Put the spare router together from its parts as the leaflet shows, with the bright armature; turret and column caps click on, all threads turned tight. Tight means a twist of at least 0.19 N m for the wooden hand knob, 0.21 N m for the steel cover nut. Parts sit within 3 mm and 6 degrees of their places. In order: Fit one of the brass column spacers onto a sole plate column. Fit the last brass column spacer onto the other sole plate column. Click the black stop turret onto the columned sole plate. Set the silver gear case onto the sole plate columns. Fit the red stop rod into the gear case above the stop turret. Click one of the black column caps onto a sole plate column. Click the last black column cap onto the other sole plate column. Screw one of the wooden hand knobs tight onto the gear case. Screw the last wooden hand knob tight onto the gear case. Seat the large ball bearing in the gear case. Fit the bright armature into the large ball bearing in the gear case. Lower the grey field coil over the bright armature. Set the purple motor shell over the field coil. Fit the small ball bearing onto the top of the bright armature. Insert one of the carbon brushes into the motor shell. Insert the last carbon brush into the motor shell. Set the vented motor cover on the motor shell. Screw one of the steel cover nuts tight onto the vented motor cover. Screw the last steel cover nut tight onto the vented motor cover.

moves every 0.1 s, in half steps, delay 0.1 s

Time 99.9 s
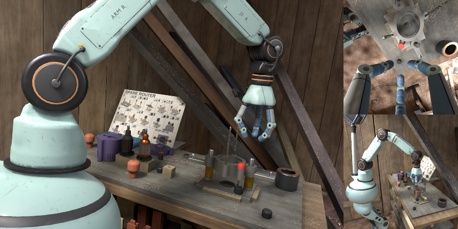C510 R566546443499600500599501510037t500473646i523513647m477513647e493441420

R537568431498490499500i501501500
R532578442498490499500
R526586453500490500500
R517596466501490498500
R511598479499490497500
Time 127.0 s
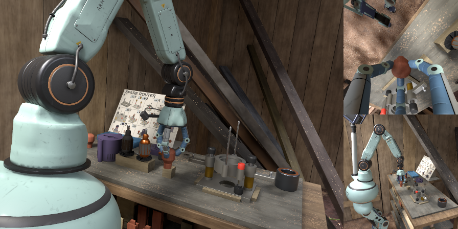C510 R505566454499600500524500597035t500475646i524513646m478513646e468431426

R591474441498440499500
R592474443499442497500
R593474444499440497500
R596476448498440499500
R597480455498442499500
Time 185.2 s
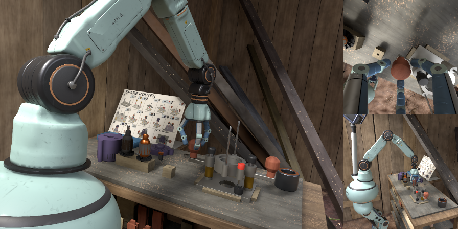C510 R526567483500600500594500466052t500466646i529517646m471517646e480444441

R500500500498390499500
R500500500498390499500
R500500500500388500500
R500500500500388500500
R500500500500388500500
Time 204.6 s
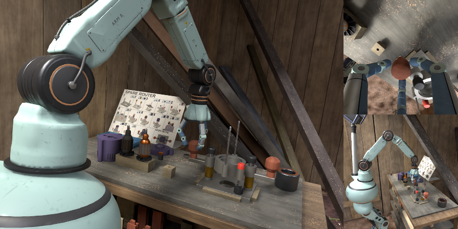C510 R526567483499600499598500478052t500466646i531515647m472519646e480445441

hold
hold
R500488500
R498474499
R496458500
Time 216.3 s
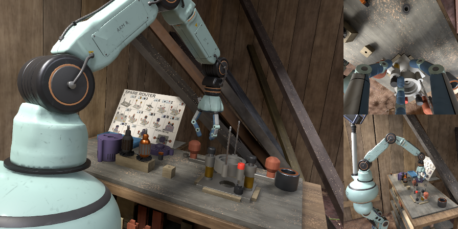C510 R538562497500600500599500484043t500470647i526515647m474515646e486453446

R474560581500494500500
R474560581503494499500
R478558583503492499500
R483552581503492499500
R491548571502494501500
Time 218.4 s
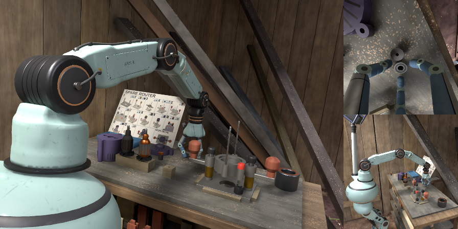C510 R531595532500600500600500495044t500470647i526515647m474515646e488492469

R498502499
hold
Rt500512500i490494500m510494500
R500502500
Rt500513500i489493500m510494500
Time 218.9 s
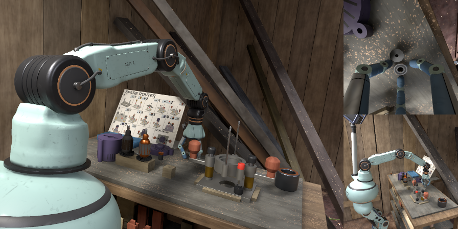C510 R530596532500600500600500495034t500476647i523513647m479513647e488492469

Rt500502499i498499499m501499499
Rt500504498i494497497m505497497
Rt500507496i490494495m510494495
Rm509494496
hold
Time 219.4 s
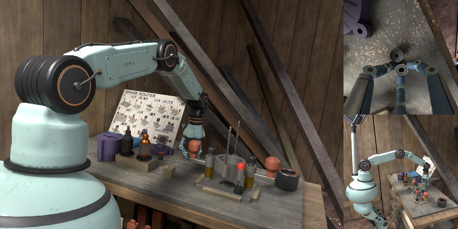C510 R530596532500600500600500495027t500480647i520512647m481511647e488492469

Ri491495496m508495496
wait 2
R500496500t500508496i489494495m510494495
R500490500t500509496i488494495m511493495
R500484500
R500482500
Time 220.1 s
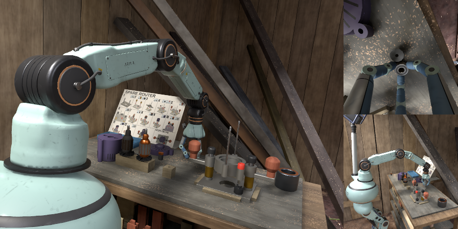C510 R530595532500600500600500495026t500480646i520512647m482511646e488491468

R500482500
R500484500
hold
hold
hold
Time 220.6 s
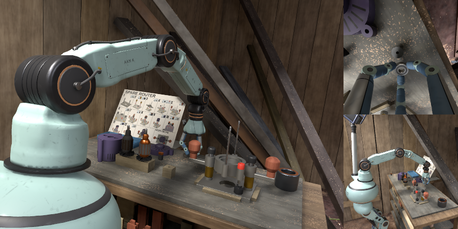C510 R530592532500600500600500495026t500480646i520512647m482511646e488489468

hold
hold
R502488496
R504476488
R507460468500504500500
R513448448500506500500
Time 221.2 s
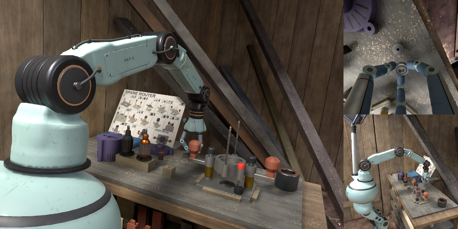C510 R531588530500600500600500495026t500480646i520512647m482511646e488486467

R517438430500506500500
R518434420500506500500
R521434414500508500500
R522436412498508499500
R520440412498508499500
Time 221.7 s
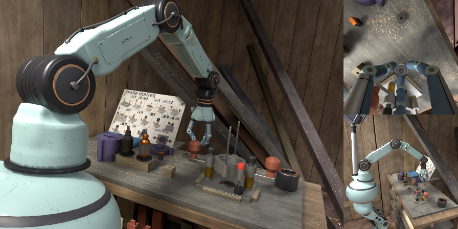C510 R536571510500600501599500488026t500480646i520512647m482511646e487465456

R522438412500508500500
R523438411499508502500
R522440412497506501500
R526440413498506499500
R534440416498508499500
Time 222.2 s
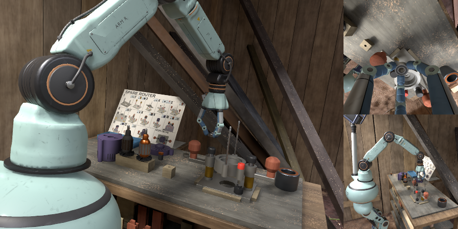C510 R542555486501600501598500481026t500480646i520512647m482511646e485448440

R543446423500508500500
R550456433499506502500
R545480451497506501500
R534506468498504499500
R518528487
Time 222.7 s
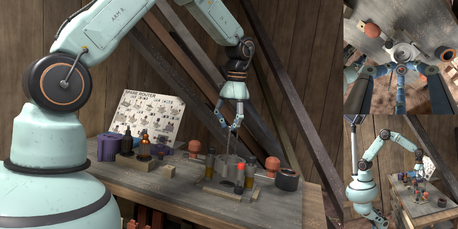C510 R554545469500600501597500475026t500480646i520512647m482511646e487441430

R506542496
R500550500
R500550500
R500548500
R500548500
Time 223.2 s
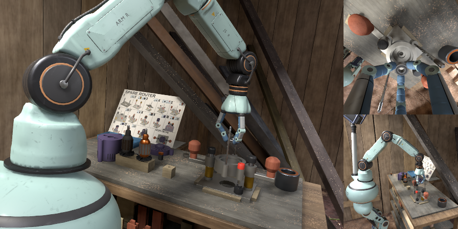C510 R555557468501600501597500475026t500480646i520512647m482511646e491446432

R500550500
R500548500
R500540500
R500528500
R498516499
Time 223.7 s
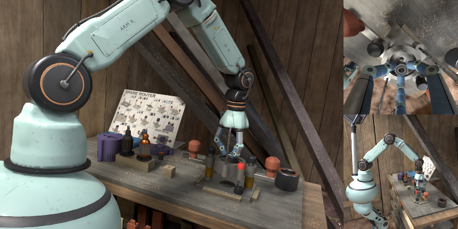C510 R555569468501600500597500475026t500480646i520512647m482511646e495451435

hold
hold
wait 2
R502500501502502501500
R504504502
R504508502
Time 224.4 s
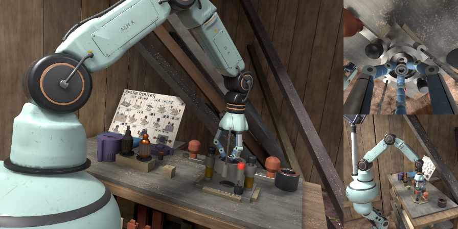C510 R555570468500600501597500474026t500480646i520512647m482511646e496452435

R501512503
R499514502
R500512500
R500508500
R500502500
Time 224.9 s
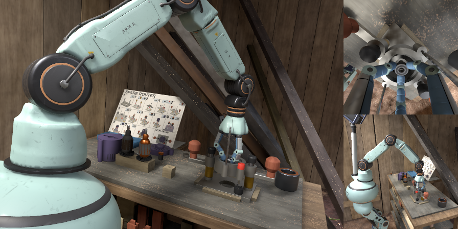C510 R556573468500600501597500474026t500480646i520512647m482511646e497454436

hold
hold
Rt500506498i490495496m508495496
Rt500502499i497498499m503498499
Rt500499500i501501500m499501500
Rt500497500i503502500m497502500
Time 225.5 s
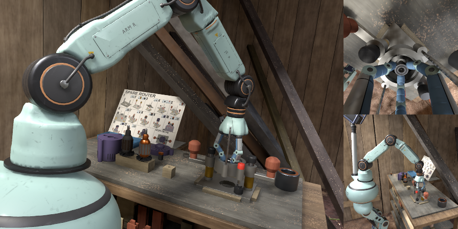C510 R556573468500600501597500474027t500480647i520512647m481511646e498454436

Rt500495500i504503500m496502500
Ri503502500
Rt500497500i501500500
hold
hold
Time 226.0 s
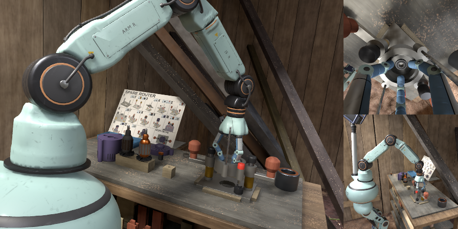C510 R556573468500600501597500474037t500474647i523514647m477513647e498454436

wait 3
R500490500
R500476500
R500452500t500499500
R500434500
R498420499
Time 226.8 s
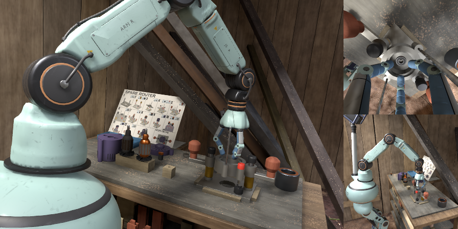C510 R556564468500600501597500474037t500473647i523514647m477513647e494449434

R499416497
R501416498
R497424501t500501500i499499500m501499500
R483440507t500505499i494496498m506497498
R463460515t500501500i499499500m501499500
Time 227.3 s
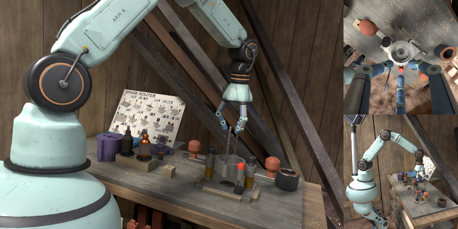C510 R555544468501600502597500474036t500474647i523513647m478513647e488442430

R436478524t500505498i493496497m506496497
R417490532t500500501i501501501m499501501
R405500537t500499501m498501501
R402506538t500498501
R401508535499500502500
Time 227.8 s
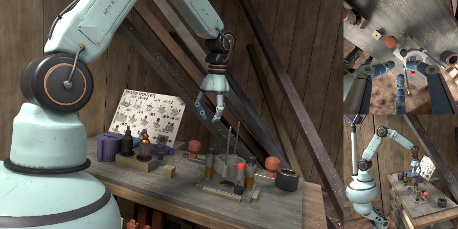C510 R535541476501600501597499474031t500476647i520512647m480512646e476435429

R400510537
R400510537
R400510537
R403510536
R403512536499500502500
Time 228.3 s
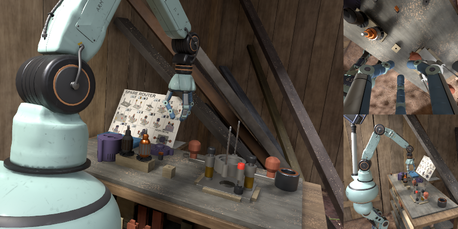C510 R508543485501600501597499474032t500475647i521512647m479512646e464431429

R403516536
R405522537
R419528531
R437534522
R464532513
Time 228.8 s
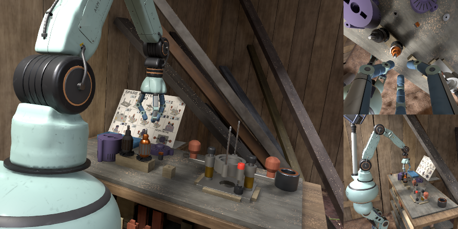C510 R484549493501600500597499474032t500475647i521512647m479512646e456430432

R488528505
R498516499
hold
R500500500
hold
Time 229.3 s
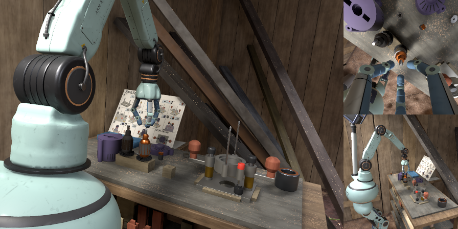C510 R481554494500600500597500474032t500475647i521512647m479512646e455432435

hold
hold
R500512500499500502500
R502524501
R504538502
R502546501500498500500
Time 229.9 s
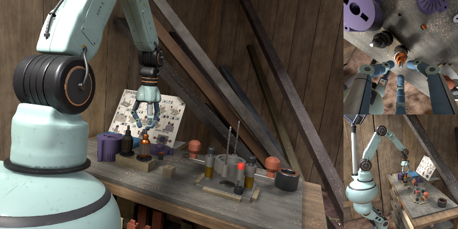C510 R481557495499600499597500474032t500475647i521512647m479512646e456433437

R500544500
R500532500
R500516500
hold
hold
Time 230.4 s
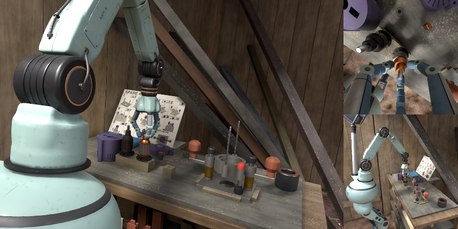C510 R481565495499600499597500475032t500475647i521512647m479512646e459437443

Rt500505500i495497500m504498500
hold
Rt500505500i495497500m504498500
Rt500505500i495497500m504497500
Rt500505500i495497500m504497500
Rt500503500i495497500m504497500
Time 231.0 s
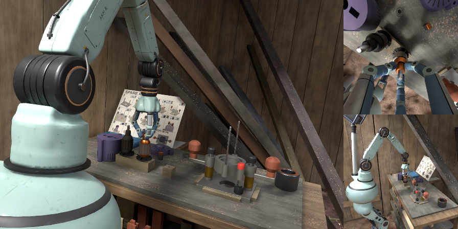C510 R481565495499600499597500475021t500482647i515509647m483510647e458437443

Rt500500499i499499499m505498500
Rt500506497i493496496m505498497
Rt500514494i485492491m513493492
Rt500519491i479488486m519490487
Rt500514493i483490490m515491491
Ri483489490
